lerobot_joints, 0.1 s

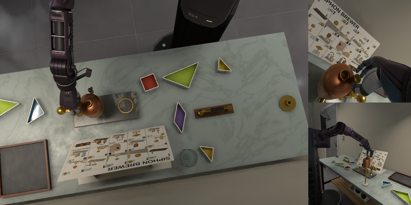R joints 120 55 -146 85 -63 26 173, 569 -324 227, -1 0 -100, 94 33 -1, 26, tips 13 20 104, 22 60 105, 3 57 104, -8 34 52, -18 33 46. Torso joints 729. Base. Camera 632 10 1266, -16 -6 -98, -36 93 0
{"j1.pos": 120.4, "j2.pos": 54.9, "j3.pos": -146.1, "j4.pos": 84.7, "j5.pos": -63.1, "j6.pos": 26.3, "j7.pos": 173.1, "grip.pos": 32, "thumb_x.pos": 13.3, "thumb_y.pos": 19.8, "thumb_z.pos": 104.1, "index_x.pos": 21.5, "index_y.pos": 60.4, "index_z.pos": 105.4, "middle_x.pos": 2.9, "middle_y.pos": 56.6, "middle_z.pos": 104.5, "ring_x.pos": -7.8, "ring_y.pos": 33.6, "ring_z.pos": 51.6, "little_x.pos": -18.0, "little_y.pos": 33.1, "little_z.pos": 46.4, "t1.pos": 729.1, "forward.pos": 0.0, "left.pos": 0.0, "turn_left.pos": 0.0}

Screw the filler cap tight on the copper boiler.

{"j1.pos": 119.7, "j2.pos": 55.3, "j3.pos": -145.0, "j4.pos": 84.4, "j5.pos": -62.4, "j6.pos": 27.0, "j7.pos": 171.1, "grip.pos": 35, "thumb_x.pos": 12.3, "thumb_y.pos": 18.8, "thumb_z.pos": 104.1, "index_x.pos": 20.9, "index_y.pos": 59.3, "index_z.pos": 105.4, "middle_x.pos": 3.7, "middle_y.pos": 59.0, "middle_z.pos": 105.3, "ring_x.pos": -7.8, "ring_y.pos": 33.6, "ring_z.pos": 53.6, "little_x.pos": -17.9, "little_y.pos": 32.4, "little_z.pos": 47.6, "t1.pos": 729.1, "forward.pos": 0.0, "left.pos": 0.0, "turn_left.pos": 0.0}
